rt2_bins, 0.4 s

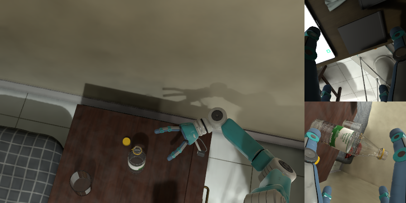R 208 -631 583, 95 17 -26, 31 -42 85, 126, tips 0 -73 123, 72 0 123, 0 72 123, -72 0 123. L 414 -60 726, 0 0 -100, 0 -100 0, 126, tips 0 73 123, 73 0 123, 0 -73 123, -73 0 123. Camera 445 -139 2088, -14 -40 -91, -97 22 5

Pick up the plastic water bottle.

0 144 130 118 176 107 118 0 128 128 128 128 128 128 128 128 128 128 128 128 128 128 128 128 128 128 0 128 128 128 128 128 128 128 128 128 128 128 128
